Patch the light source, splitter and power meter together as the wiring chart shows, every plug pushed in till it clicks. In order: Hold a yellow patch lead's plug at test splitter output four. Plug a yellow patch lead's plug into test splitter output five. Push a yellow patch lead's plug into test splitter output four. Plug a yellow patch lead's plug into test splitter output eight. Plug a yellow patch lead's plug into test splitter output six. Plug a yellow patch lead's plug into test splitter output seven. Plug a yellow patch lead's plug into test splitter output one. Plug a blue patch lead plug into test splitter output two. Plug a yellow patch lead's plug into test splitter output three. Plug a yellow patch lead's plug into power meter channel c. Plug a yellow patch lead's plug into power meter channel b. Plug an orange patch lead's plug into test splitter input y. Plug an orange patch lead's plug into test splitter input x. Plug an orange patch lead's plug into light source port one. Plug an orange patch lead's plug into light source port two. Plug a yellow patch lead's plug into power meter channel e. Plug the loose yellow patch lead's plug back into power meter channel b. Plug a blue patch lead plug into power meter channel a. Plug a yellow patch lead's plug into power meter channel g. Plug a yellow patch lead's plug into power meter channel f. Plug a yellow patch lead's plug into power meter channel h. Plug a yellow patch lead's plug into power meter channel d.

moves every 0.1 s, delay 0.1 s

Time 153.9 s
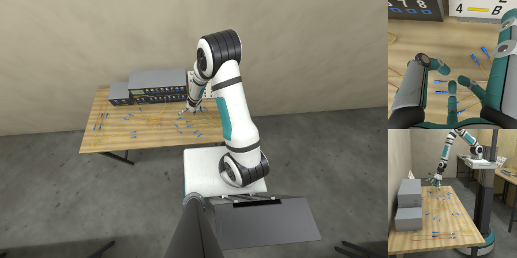C565 R494712393495594534568528433023t500479631i611464630m511515632r489515632l389464630e511559335

R525503501494497503500t500501501
R520506502495497504500
R515508504498497504500
R512509505499497504500
R512509505499497505500
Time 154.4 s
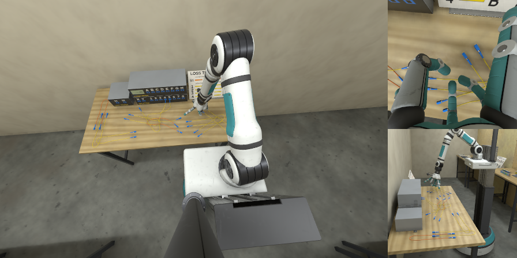C565 R504715395487596525571526434024t500480632i613463629m512516633r488516633l387464629e521561340

R512509505499497505500
R512509506499497504500
R512509505498497504500
R513512507498499503500
R515516509499501502500
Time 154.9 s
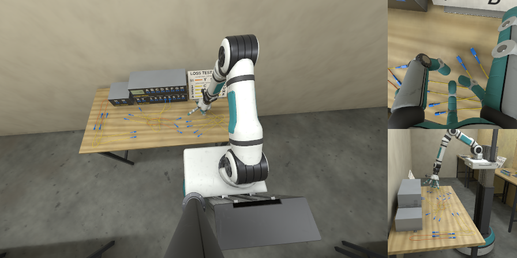C565 R510721398478595521571530437024t500480632i613463629m512516633r488516633l387464629e528567345

R512513508
hold
hold
hold
R501508498
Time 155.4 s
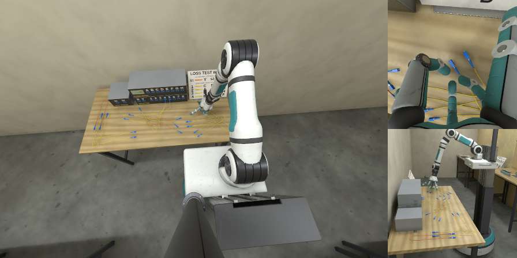C565 R514725401477595521571531436024t500480632i612463629m512516633r488516633l387464629e532572348

R501517498
R501521497500499500500
R501519497
R501515498
R501510499
